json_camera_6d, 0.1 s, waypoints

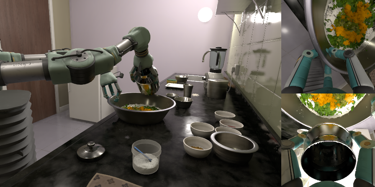R 28 -90 933, 15 58 80, -72 -49 49, 110, tips 0 -62 147, 55 31 147, -54 33 147. L -135 36 978, 31 95 10, 89 -25 -38, 0, tips 0 9 145, 6 -4 142, -5 -4 142. Camera 341, 4 -97 -24
{"right": {"position": [0.028, -0.090, 0.933], "rotation": [-0.677, 0.648, -0.348, -0.721, -0.490, 0.490], "gripper": 0.110, "thumb": [0.000, -0.062, 0.147], "index": [0.055, 0.031, 0.147], "middle": [-0.054, 0.033, 0.147]}, "left": {"position": [-0.135, 0.036, 0.978], "rotation": [0.335, -0.206, 0.919, 0.891, -0.247, -0.380], "gripper": 0.000, "thumb": [0.000, 0.009, 0.145], "index": [0.006, -0.004, 0.142], "middle": [-0.005, -0.004, 0.142]}}

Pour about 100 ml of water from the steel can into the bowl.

{"right": {"position": [0.028, -0.091, 0.933], "rotation": [-0.675, 0.656, -0.338, -0.722, -0.493, 0.485], "gripper": 0.097, "thumb": [0.000, -0.023, 0.141], "index": [0.005, 0.004, 0.133], "middle": [-0.006, 0.003, 0.133]}, "left": {"position": [-0.135, 0.037, 0.977], "rotation": [0.346, -0.208, 0.915, 0.897, -0.214, -0.388], "gripper": 0.026, "thumb": [0.000, -0.026, 0.116], "index": [-0.008, 0.018, 0.127], "middle": [0.006, 0.018, 0.129]}}
